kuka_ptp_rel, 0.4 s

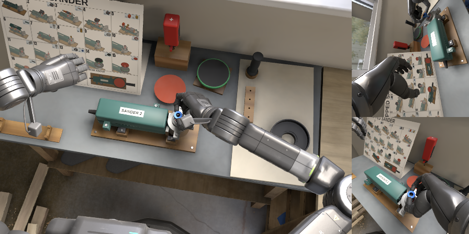R joints 88 47 -89 115 67 -45 69, 465 -35 121, -15 48 -87, 95 30 0, 9, tips 17 29 106, 18 62 107, 6 44 65, -10 42 57, -21 42 52. L joints 136 68 -122 120 85 -46 -14, 485 258 222, 44 25 -86, -49 87 0, 63, tips 15 -8 124, 21 -86 126, 4 -86 126, -12 -86 121, -28 -88 109. Torso joints 257. Base. Camera 72 -94 1143, 36 5 -93, 16 -99 0

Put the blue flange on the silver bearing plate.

R: PTP_REL {A1 -0.32, A2 0.66, A3 -0.07, A4 0.42, A5 -0.16, A6 0.26, A7 -0.22}
R: GRIP(6.1)
L: GRIP(63.4)
